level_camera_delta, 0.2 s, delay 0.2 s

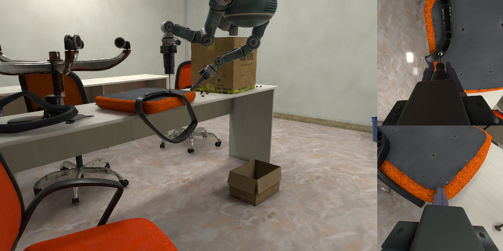R 17 243 1809, -71 71 -1, -2 0 100, 0. L -105 122 1616, 1 100 1, -84 1 54, 30. Camera 1075, 0 25 97, 100 1 0

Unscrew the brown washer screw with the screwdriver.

R500511500500500498500 L496499498498387501470
